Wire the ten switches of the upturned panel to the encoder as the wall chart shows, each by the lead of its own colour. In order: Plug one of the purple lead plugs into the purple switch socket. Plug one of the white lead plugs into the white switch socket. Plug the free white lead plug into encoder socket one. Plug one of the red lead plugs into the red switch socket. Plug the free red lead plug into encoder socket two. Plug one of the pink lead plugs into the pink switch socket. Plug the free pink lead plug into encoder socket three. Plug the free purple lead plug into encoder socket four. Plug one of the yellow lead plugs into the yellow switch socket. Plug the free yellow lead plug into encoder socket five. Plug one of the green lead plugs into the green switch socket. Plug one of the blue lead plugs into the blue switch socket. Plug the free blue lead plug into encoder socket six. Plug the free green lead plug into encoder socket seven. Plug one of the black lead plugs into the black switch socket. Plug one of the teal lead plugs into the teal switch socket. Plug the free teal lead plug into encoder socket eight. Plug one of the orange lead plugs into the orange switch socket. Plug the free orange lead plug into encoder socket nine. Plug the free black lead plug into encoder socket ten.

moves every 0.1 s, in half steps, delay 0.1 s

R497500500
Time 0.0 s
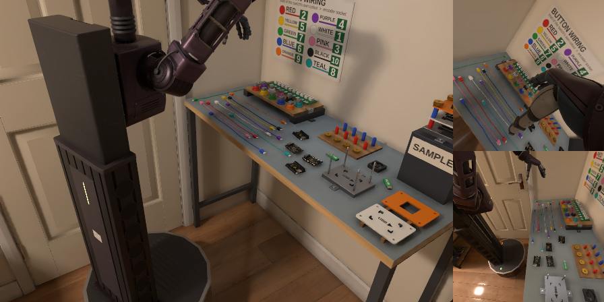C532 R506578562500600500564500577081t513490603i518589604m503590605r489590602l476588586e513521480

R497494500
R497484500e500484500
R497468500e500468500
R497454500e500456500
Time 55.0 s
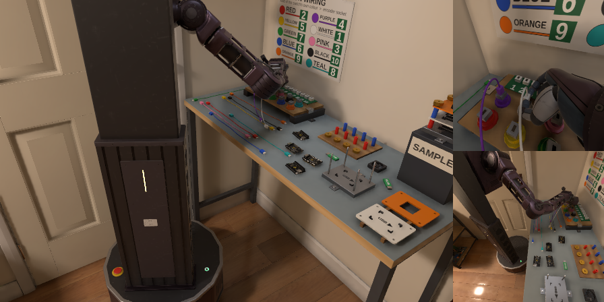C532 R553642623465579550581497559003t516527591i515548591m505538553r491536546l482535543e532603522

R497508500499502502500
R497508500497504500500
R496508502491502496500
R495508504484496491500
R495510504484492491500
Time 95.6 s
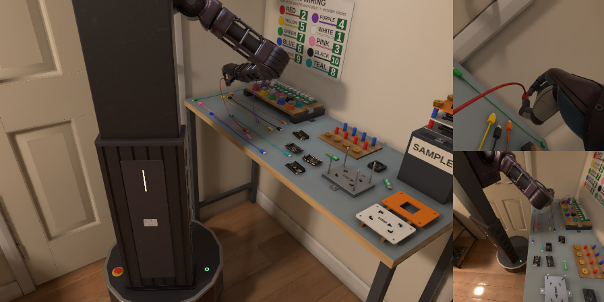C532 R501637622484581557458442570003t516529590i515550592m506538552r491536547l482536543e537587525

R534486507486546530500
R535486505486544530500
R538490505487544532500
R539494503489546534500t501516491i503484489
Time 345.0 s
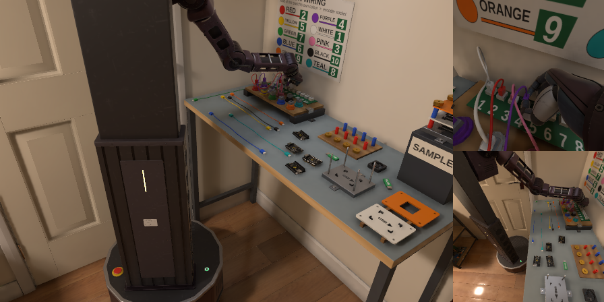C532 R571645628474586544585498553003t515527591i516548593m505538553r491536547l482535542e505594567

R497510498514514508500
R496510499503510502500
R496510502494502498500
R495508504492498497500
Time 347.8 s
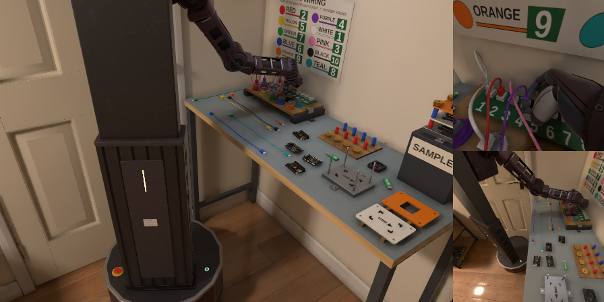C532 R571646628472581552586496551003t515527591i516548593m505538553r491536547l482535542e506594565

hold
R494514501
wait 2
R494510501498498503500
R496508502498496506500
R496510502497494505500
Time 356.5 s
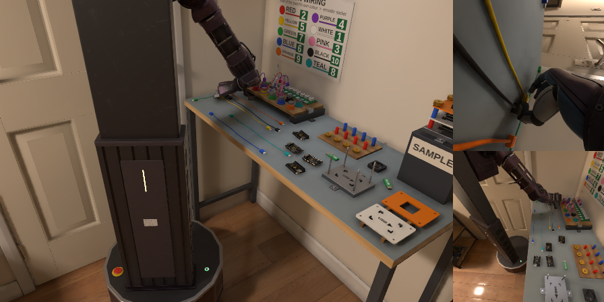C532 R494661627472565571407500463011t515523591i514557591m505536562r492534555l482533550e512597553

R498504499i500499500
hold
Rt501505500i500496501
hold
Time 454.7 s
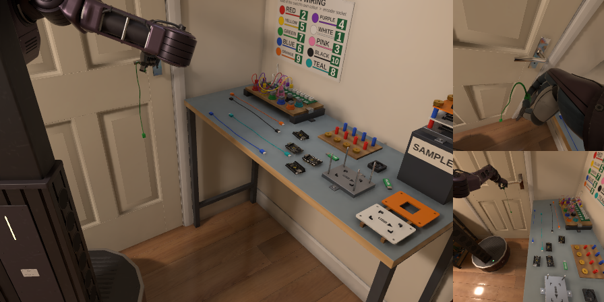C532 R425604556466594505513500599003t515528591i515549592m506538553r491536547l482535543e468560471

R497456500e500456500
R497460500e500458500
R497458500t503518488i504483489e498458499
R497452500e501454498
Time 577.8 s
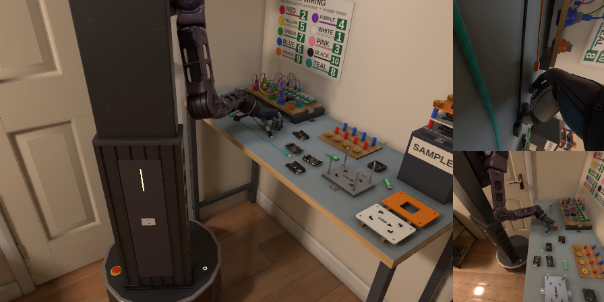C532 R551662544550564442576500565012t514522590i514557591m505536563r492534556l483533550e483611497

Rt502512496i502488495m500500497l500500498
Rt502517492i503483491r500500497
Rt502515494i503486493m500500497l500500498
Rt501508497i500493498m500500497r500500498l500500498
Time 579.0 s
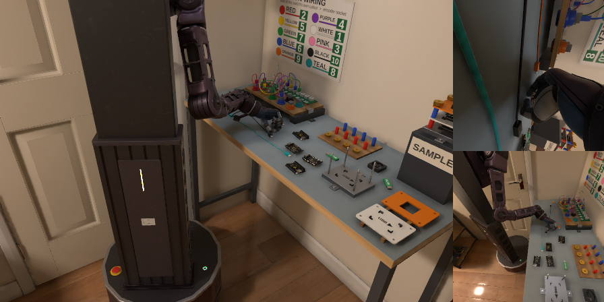C532 R551661544550564442576500566003t514528590i515551591m505536562r491534555l482532550e483611497

Rt501495500
Rt501496500
R498498499t501499500i500500499
R500490500t501509498i501491497m500500498r500500498l500500499
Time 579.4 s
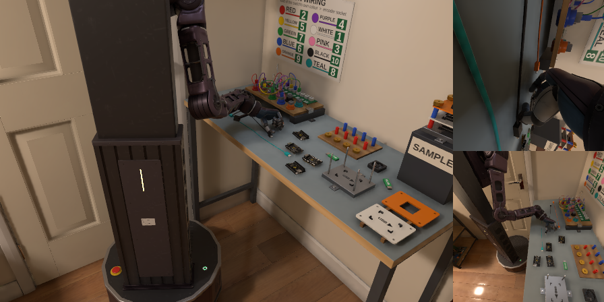C532 R551662544550564442576500565014t514522590i514560592m505536563r492533556l482533550e483611496

R499482502t502516494i503483493m500500497l501500498
R499476502t502518492i503483492r500500497
R497474500t502512495i502489495m500500497l501500498
R499476502t499488504i498510506m500500502r500500502l500500502
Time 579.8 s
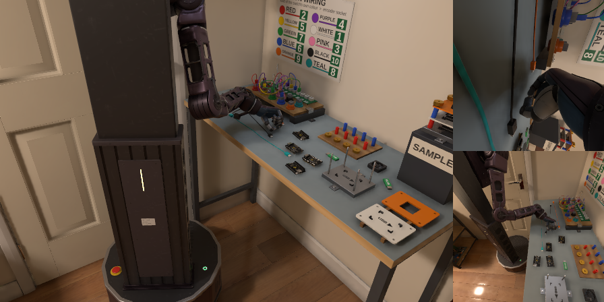C532 R551659544550564442576500565000t515534585i516546586m505536560r492533554l483533548e483611496

R499484502i498510505m500500502r500500502l500500502
R499492502t499488504i498510505m500500502
Rm500500502
hold
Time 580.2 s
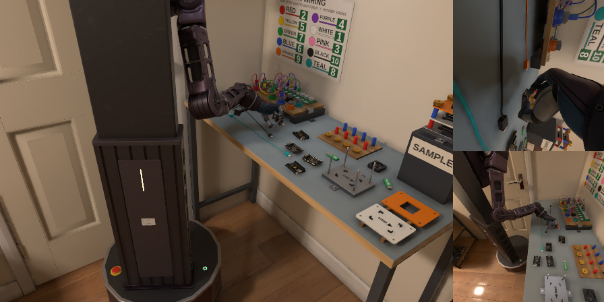C532 R551655544550564442576500565008t515524589i515555591m505536561r492533555l482533550e484610495

Rt500499501
R497498500
R494486491501496498500
R487476481501492498500
R471480468
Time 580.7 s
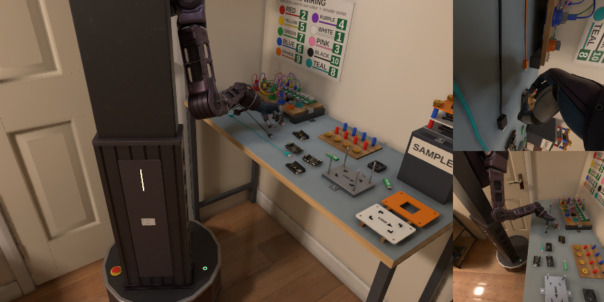C532 R551654544551564443575500566011t515523591i514556592m505536563r492533555l482533550e483609493

R460492459
R465508466499498502500e487478466
R478520479497498500500e509482477
R491518491e517490490
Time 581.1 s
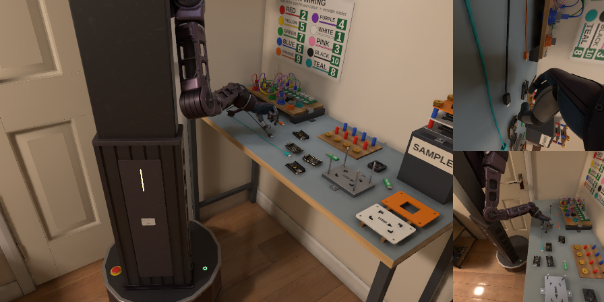C532 R544652537553565445573499569011t514522591i514556592m505536563r492533555l482533550e479605485

R496508499
hold
hold
hold
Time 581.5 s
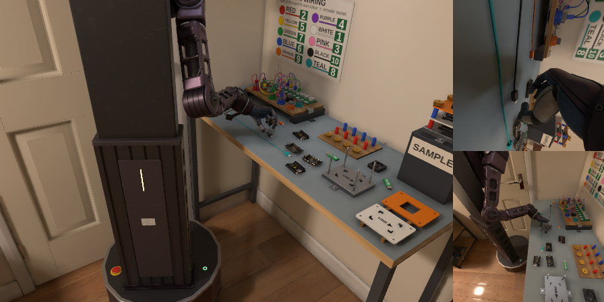C532 R543655535553564444573500569011t514522591i514556592m505536563r492533555l482533550e480604484

R500514503
R500528503
R500530503502500501500
R499524502
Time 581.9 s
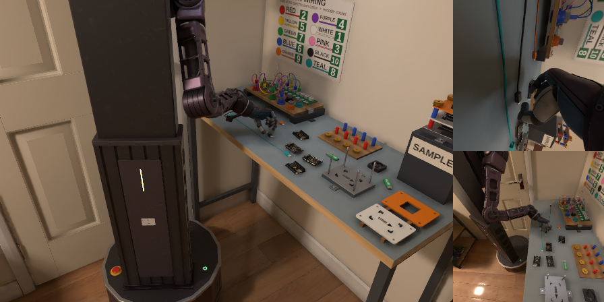C532 R544658535553564444573500569011t514522591i514556592m505536563r492533555l482533550e480604485

R497516500
R497508500
hold
R499500502
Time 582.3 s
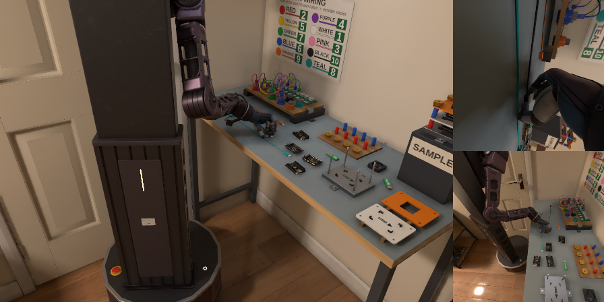C532 R544661535552565445573500569011t514522591i514556592m505536563r492533555l482533550e480605486

Rt500505500i500495500
hold
Ri501495500
Ri501495500
Ri501495500
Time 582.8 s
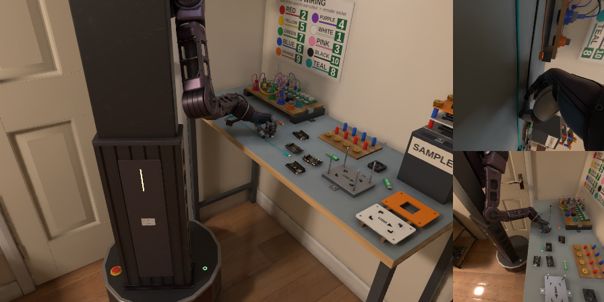C532 R544661535552565445573500569005t514526591i515552592m505536563r492533555l482533550e480605486

Rt500500499i500497499
Rt501508495i501492495m500500498r500501499l500500498
Rt502515491i503487490m500500497r500500497
Rt502512494i502490494
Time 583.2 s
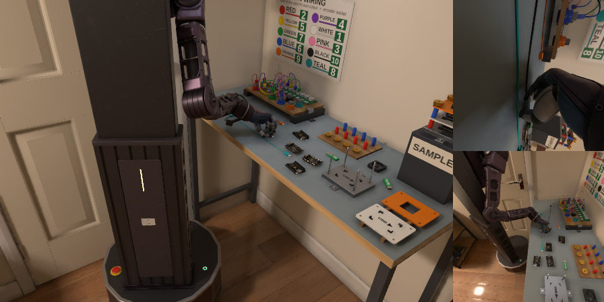C532 R544661535552565445573500569003t514527590i515549591m505536562r492534555l482533550e480605486

Rt501506497i501495498m500500497r500500498l501500498
Rm500500497r500500498
Rr500500498l501500498
Rt501509496i501492497m500500497r500500498l500500498
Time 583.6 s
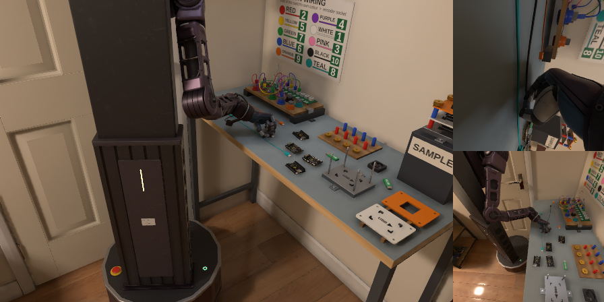C532 R544661535552565445573500569003t514527590i515549591m505536558r492534552l483533547e480605486

R498496503
R497482508502500501500m500500497r500500498l500500498
R498464513505500503500
R500450524516500509500
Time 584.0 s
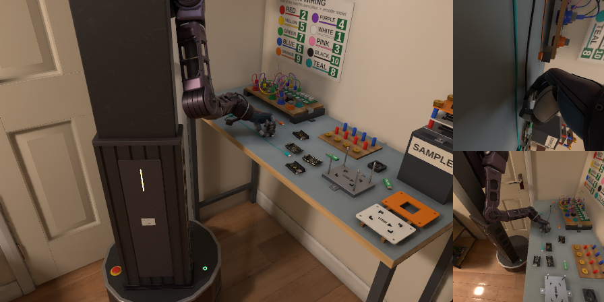C532 R543660536552565445573500569003t514527590i515548591m505536555r492533550l482533545e480605486

R501440537527498514500t502509496m500501499r499501499l500501499
R501430550537498521500e533480484
R504424559541498524500e544480490
R509424567545498527500t502510496i502492496m500501499r500501499l500501499e551484497
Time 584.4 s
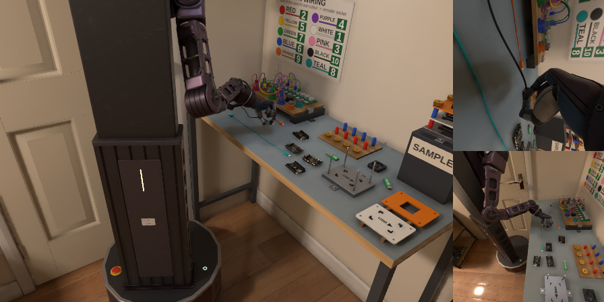C532 R544649543546578457572495569003t514527590i515548592m505537554r492534548l482534544e484602483

R511426571545496527500t501509496i501493496
R517426573545498527500t502510495i502492495r500501499
R526426575545498530500t501509496i501492496r500501499
R535432576545500530500
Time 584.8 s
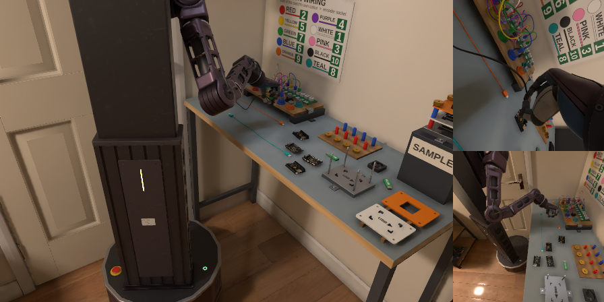C532 R546634557530594485573488567003t514527590i515548591m505538553r492535547l482535543e494600484

R543442574542502530500t501510495r500501500
R549456569543504533500t501509496
R553470564543504533500t502510495
R554488555542504534500t502512494i502490494
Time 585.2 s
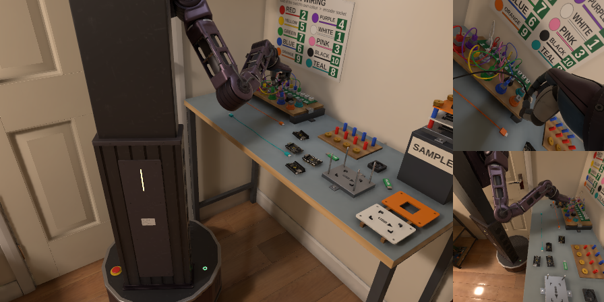C532 R554623573508599515577484562003t514527591i515548592m505538553r492536547l482535543e507599491

R554504548542502534500t502513493i502488493
R552520541539502535500t502515492i503487492
R548532539539502535500t503517491i503485491
R541544536537502534500t503518489i502484489
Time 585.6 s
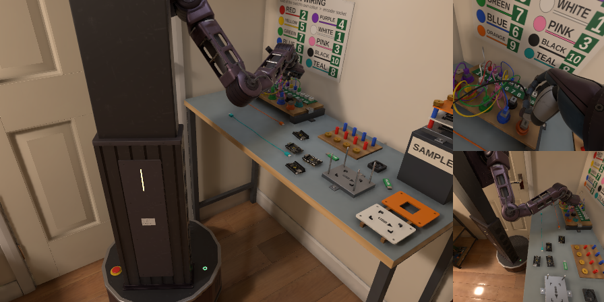C532 R564622584485590542581487557003t514527590i517548592m505538553r492536547l482535543e513599498

R533552533535504530500
R520556531527504524500
R506554529520502517500
R497548525510500510500
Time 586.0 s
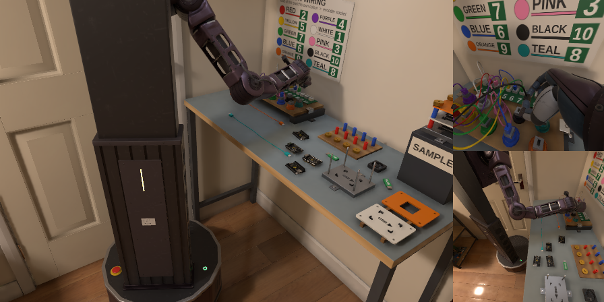C532 R571631592468572562585492553003t515527591i515548592m505538553r492536547l482535543e515602507

R493538520
R494522513
R494508505t502517490i503486491
Rt501512493i502490494r500501499
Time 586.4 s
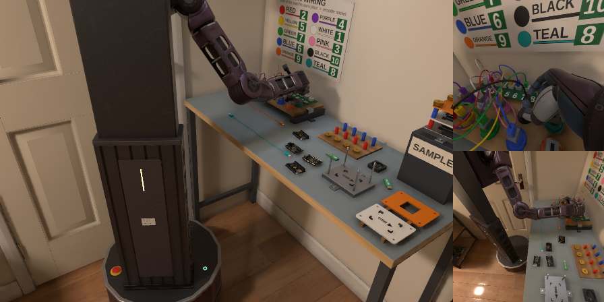C532 R571639596465567565585493552003t515527591i515548592m505538553r492536547l482535543e514605513

R497500500t501509495i501493496
hold
hold
hold
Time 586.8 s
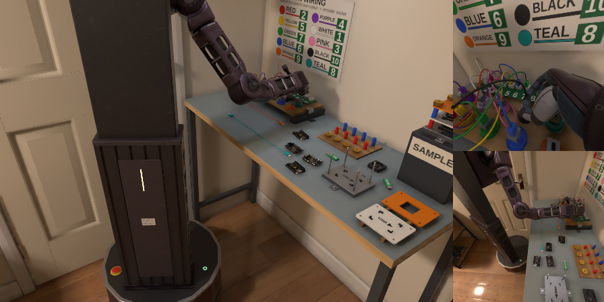C532 R570639596465567565585493552003t515527591i515549592m505538553r492537546l482535543e514605513

hold
hold
hold
R497504500506504502500
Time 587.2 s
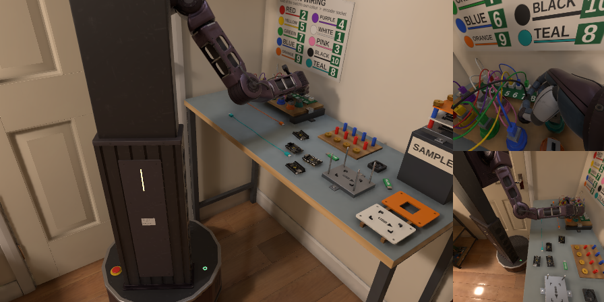C532 R570639596465567565585493552003t515527591i515549592m505538553r492537546l482535543e514605513

R496508502510506503500
R494508505511506505500
R491502509508504503500
R491500509
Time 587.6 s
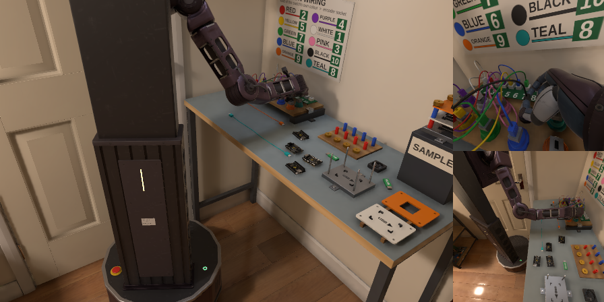C532 R570640596466563570587492549003t515527591i515549592m505538553r492537546l482535543e512607514

R493500507
hold
hold
hold
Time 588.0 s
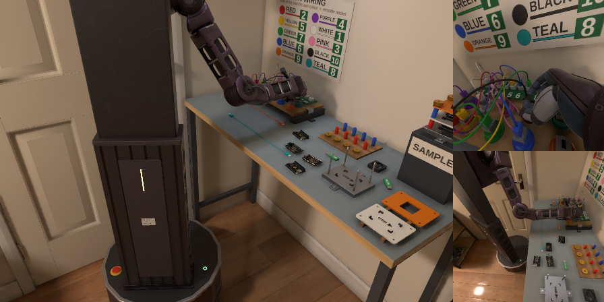C532 R569640598466562571587492548003t515527591i515549592m505538553r492537546l482535543e511607515

hold
hold
hold
hold
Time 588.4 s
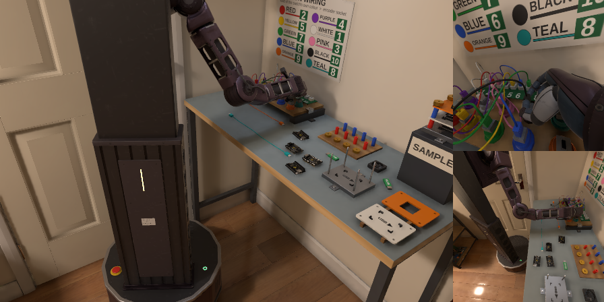C532 R569640598466562571587492548003t515527591i515549592m505538553r492537546l482535543e511607515

hold
R496498502502498501500
R495500504504496501500
R498502503
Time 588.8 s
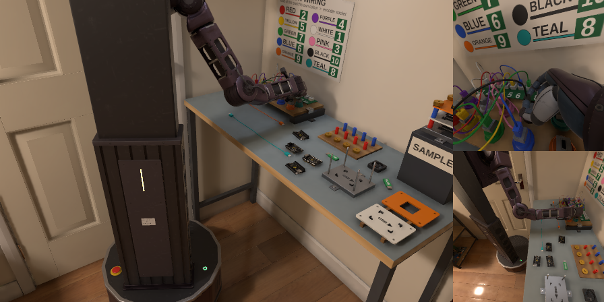C532 R569640598466561571587492549003t515527591i515549592m505538553r492537546l482535543e511607515

R497506500
R497506500500498500500
R497506500500494500500
R498506503497490500500i502491495r500499500
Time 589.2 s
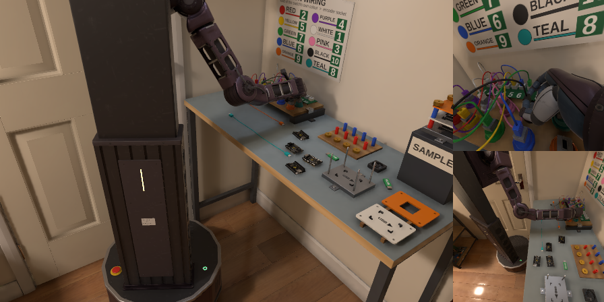C532 R569641598464560572586491550003t515527590i515549592m505538553r492537546l482535543e511608516

R498506503496488499500t501511494i502489494
R498506503495488497500t501513493i503488493
R498506503495490497500t501515492i503487492
R496506502495496497500t500516491i503485491
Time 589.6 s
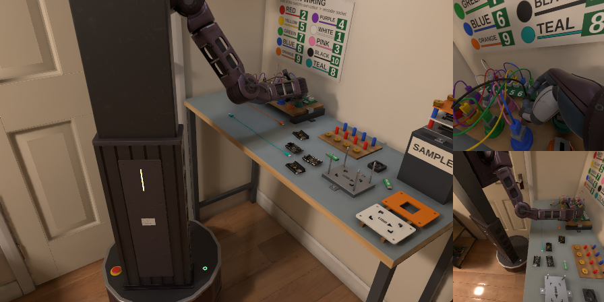C532 R569641598460562568582491556003t516527590i515549591m505538553r492536547l482535543e513607518

R496506502495500497500t501518490i504484490
R497506500497502498500
R497506500i504484489
hold
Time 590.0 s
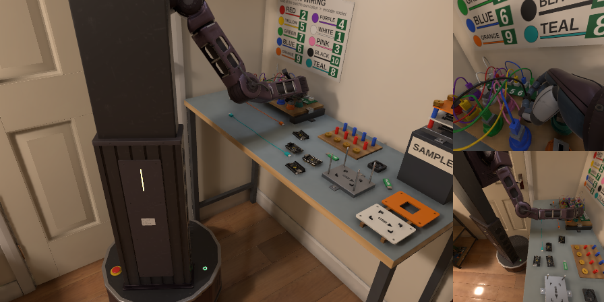C532 R569642598460564566581491558003t516527590i515549591m505538553r492536547l482535543e514606517

hold
hold
R497508500504502505500
R497508500507504507500
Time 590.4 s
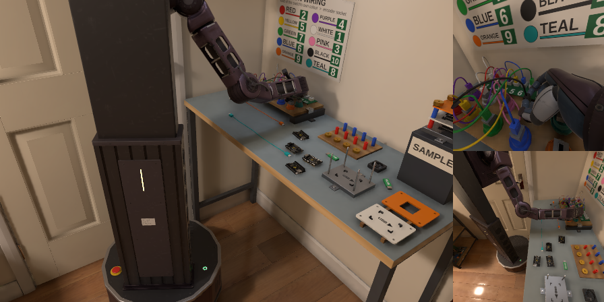C532 R569642598460564566581491558003t516527590i515549591m505538553r492536547l482535543e514606517

R497510500500500503500
R496510502492496497500
R496510502487492494500
R496510502491492496500
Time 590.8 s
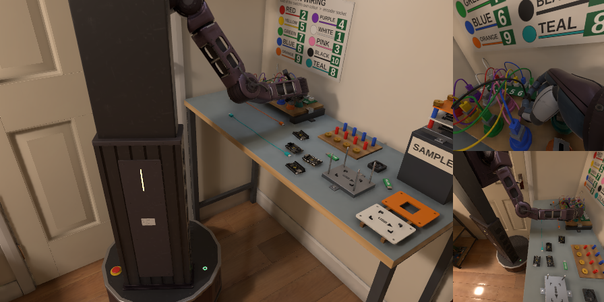C532 R569642598459563566581492558003t516527590i515549591m505538553r492536547l482535543e514606518

R497508500503496502500
R498508499515502510500
R498510499518510513500t499518489
R497510498513514509500
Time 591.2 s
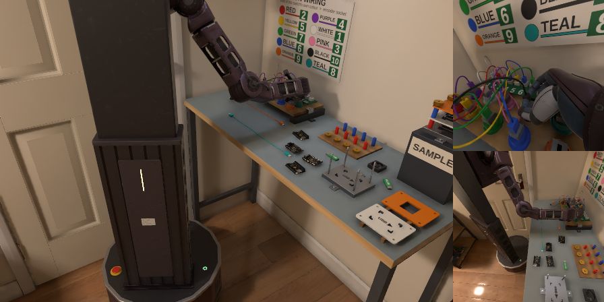C532 R569642598457562566580491560003t517527590i515548591m505538553r492536547l482535543e515606519

R496508499503510502500
R496508502494502498500
hold
R497508500496500499500t498517490
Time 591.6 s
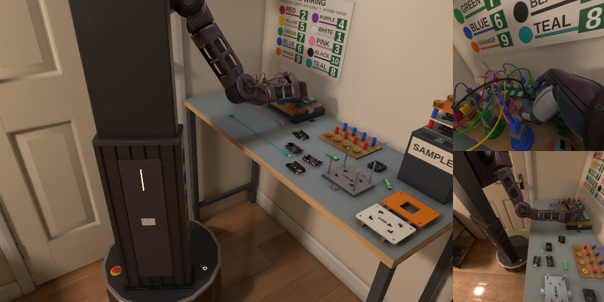C532 R569642598459558571583491555003t517527590i515549591m505538553r492536547l482535543e513607519

hold
hold
R497508500499500502500t499521487i504481487
R498508503494498501500t500524484i505478483
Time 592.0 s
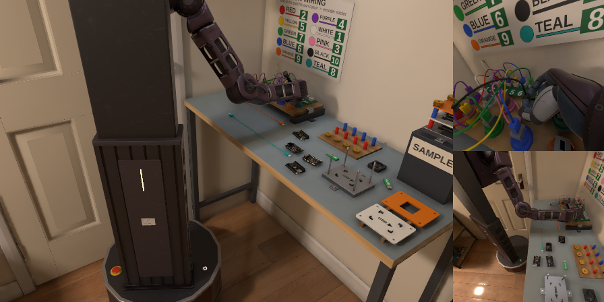C532 R569642598459559570583492555003t517527590i515549591m505538553r492536547l482535543e513607519

R498508503488494496500t500524483
R497508505481490492500i505478482
R497510505481488492500
R498510503489490495500
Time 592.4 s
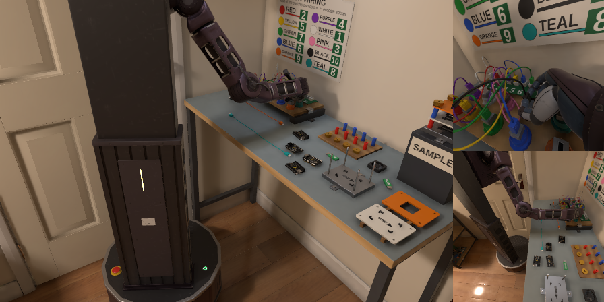C532 R569642598458564564581493559003t517528590i516549591m505538553r492536547l482535543e515605518

R499510502503496502500
R498512499515502510500
R498512499518510513500
R498512499513514509500
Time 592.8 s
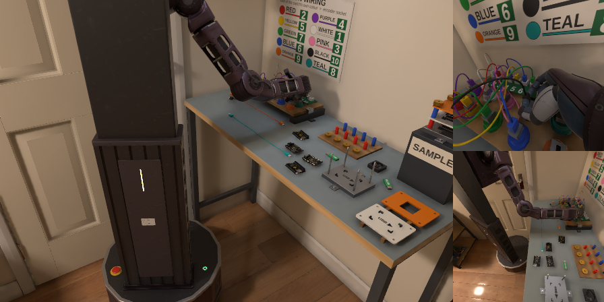C532 R569642598456564563579493562003t517528590i516549591m505538553r492536547l482535543e516605519

R497512500502510504500
R496512502494502498500
R496512502492500497500
hold
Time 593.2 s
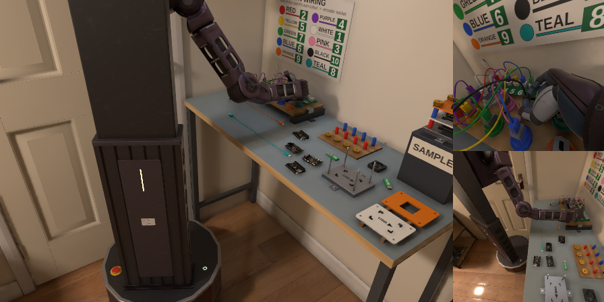C532 R569642598458560568582493557003t517528590i516549591m505538553r492536547l482535543e514606519

hold
R497510500503500502500
R497510500507500505500
R498510503500498500500
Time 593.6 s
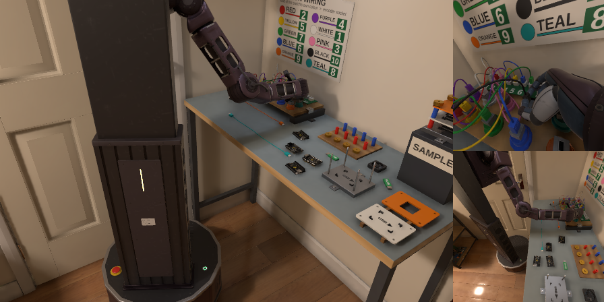C532 R569642598458560568582493557003t517528590i516549591m505538553r492536547l482535543e514606519

R498510503492494494500
R498512503489490492500
R498512503493490495500
R497514500505496503500
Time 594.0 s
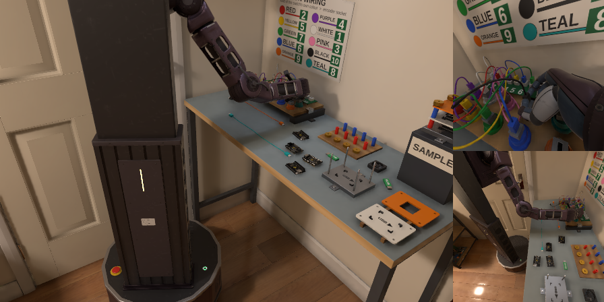C532 R569643598457563565580492560003t517528590i516549591m505538553r492536547l482535543e515606519

R498514499515502510500
R498514499517510514500
R498510499512514511500
R497510500502510504500t499524483
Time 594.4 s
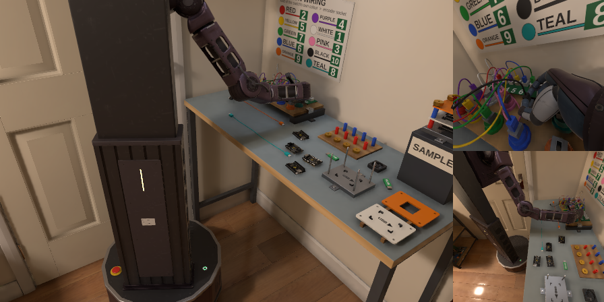C532 R569643598454556569580492559003t517528590i516549591m505538553r492536547l483535543e515607521

R496510502495504497500
hold
hold
R497510500499500502500
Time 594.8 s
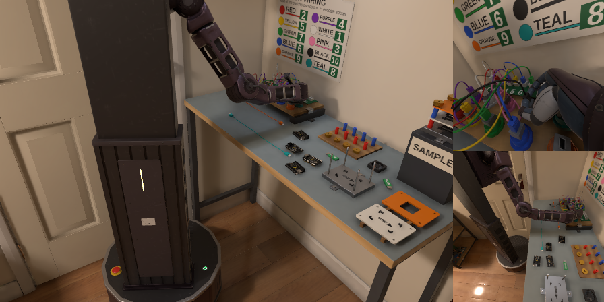C532 R569643598457556571582492556003t516528590i516549591m505538553r492536547l483535543e513607521

hold
hold
R497504500500500500500t499521486i504480485
R499500502t499510495i502490495
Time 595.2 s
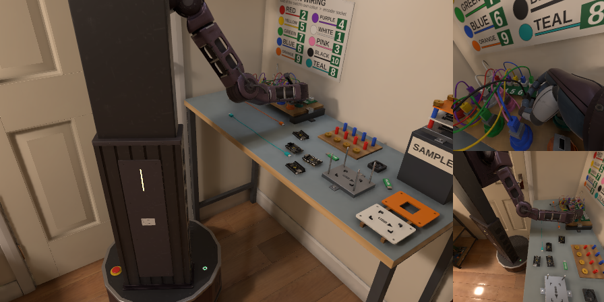C532 R569643598457556571582492556003t516528590i516549591m505538553r492536547l483535543e513607521

R499498502t500499500i500501500
Rt500497500i499503500
Rt500496500i498504500
Rt500497500
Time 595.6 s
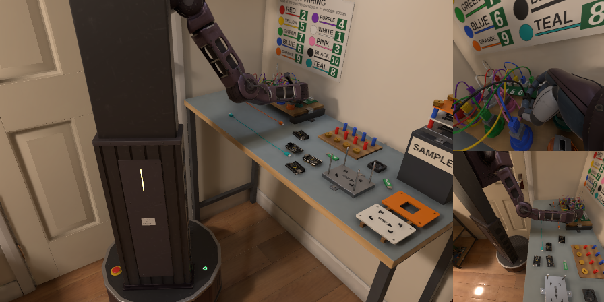C532 R569643598457556571582492557005t516526590i516549591m505538553r492536547l482535543e513607520

R502496494
R508490486t500499500i500502500
R516482474
R522470462t500498500i500504500m500499502r500500501l500500501
